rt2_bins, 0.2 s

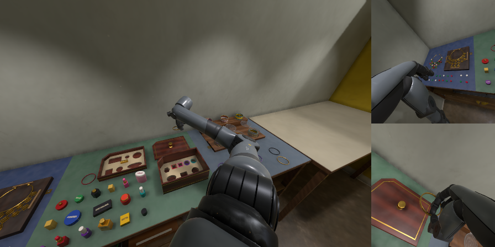R 459 -642 161, -15 10 -98, 70 -69 -17, 0, tips 17 38 107, 24 51 109, 6 45 64, -13 42 57. L 537 273 383, 0 0 -100, -100 0 0, 96, tips 17 13 122, 29 -106 123, 6 -107 125, -18 -107 121. Base. Head -60 33. Camera 94 -77 644, 42 -73 -55, -87 -50 0

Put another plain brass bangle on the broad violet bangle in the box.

0 97 110 123 130 133 116 255 128 128 128 128 128 128 128 128 128 128 128 128 128 128 128 128 128 128 0 128 128 128 128 128 128 128 128 128 128 128 128 128 128 128 128 128
